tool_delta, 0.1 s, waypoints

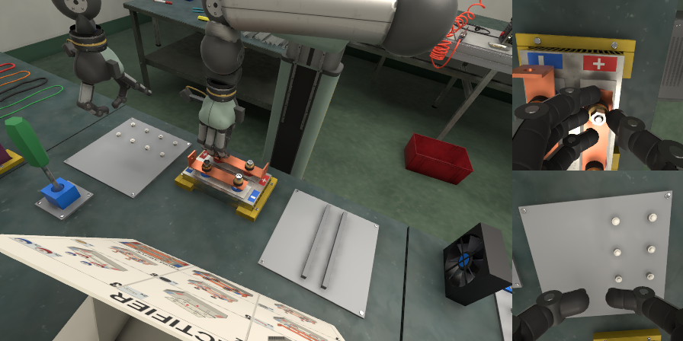R -298 390 535, 0 100 -1, 45 1 89, 13, tips 0 -16 129, 23 102 129, 0 14 130, -23 101 130. L -36 431 484, 0 100 2, 45 -2 89, 15, tips 0 17 145, 23 -6 146, 0 -16 147, -23 -5 147. Base. Camera 517, 9 72 69, 99 -12 0

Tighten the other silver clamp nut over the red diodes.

R500500500500500501499t500500500i500500500m500500500r500501499 L501501500501500504496t500496499i500499499m500502500r500499499 B500500500
